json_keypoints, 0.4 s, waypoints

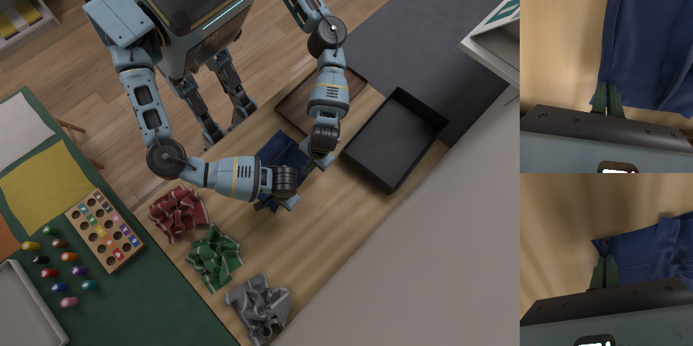R 592 -204 13, 0 -1 -100, -100 -7 0, 2. L 578 -31 14, -1 -1 -100, -100 -1 1, 5. Base. Camera 721 -421 1004, -23 23 -94, 70 71 0
{"right": {"points": [591.6, -203.3, 133.2, 602.7, -203.3, 13.2, 580.5, -205.0, 13.2]}, "left": {"points": [578.5, -29.5, 133.7, 565.4, -30.9, 13.8, 590.1, -30.5, 13.6]}, "base": [0.0, 0.0, 0.000]}

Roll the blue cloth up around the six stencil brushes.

{"right": {"points": [589.9, -204.0, 140.7, 600.1, -204.2, 20.7, 580.2, -205.4, 20.7]}, "left": {"points": [578.4, -29.1, 139.1, 566.8, -30.5, 19.3, 586.8, -30.0, 19.0]}}
